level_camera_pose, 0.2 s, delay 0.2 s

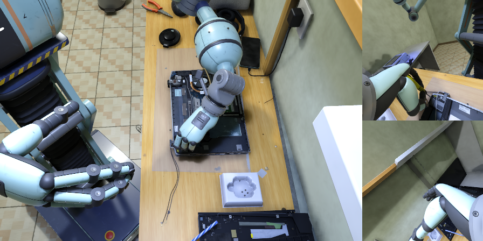R -104 322 184, 69 32 65, 67 8 -74, 96, tips 15 -12 123, 21 106 124, 4 106 125, -13 107 122. L 17 738 409, -17 99 1, 60 9 80, 0, tips 18 -34 106, 19 -56 107, 7 -44 66, -10 -40 58. Camera 814, 1 84 55, 100 -1 0
R474580296569532565567508426096t500500500i500500500m500500500r500500500 L504684352483599501560509580000t500500500i500500500m500500500r500500500

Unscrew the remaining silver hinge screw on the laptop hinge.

L502685353500600501546499589000t500494498i500505498m500499496r500499498
